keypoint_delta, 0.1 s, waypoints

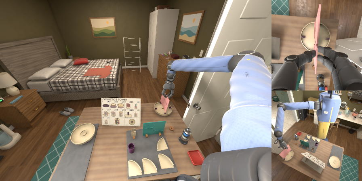R 328 659 838, 4 100 7, 100 -4 8, 0, tips 0 -11 175, 15 9 177, -15 9 177. Head -26 34. Camera 912, -1 57 82, 100 2 0

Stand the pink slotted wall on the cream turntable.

R498506501500500500500500500t500525486i500481491m500482492 E505502
